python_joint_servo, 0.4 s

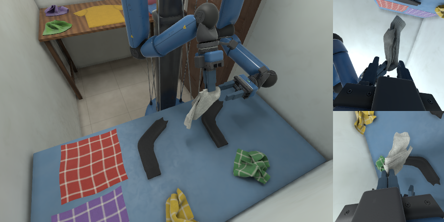R joints -39 -7 139 -22 -106 118, 395 -63 1034, 53 -4 -85, -85 -1 -53, 6. L joints 5 -6 91 90 -95 85, 393 22 975, 0 -100 0, 100 0 0, 46. Torso joints 739. Base. Camera 718 -380 1444, -55 25 -79, 39 92 2
right.servo_j([-0.687, -0.124, 2.425, -0.391, -1.849, 2.067])
right.gripper.move(0.006)
left.servo_j([0.094, -0.099, 1.585, 1.565, -1.666, 1.485])
left.gripper.move(0.046)
torso.move(0.739)
base.move(0.000, 0.000, 0.000)

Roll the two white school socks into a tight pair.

right.gripper.move(0.007)
left.servo_j([0.064, -0.099, 1.570, 1.567, -1.636, 1.471])
base.move(0.000, 0.000, -0.001)
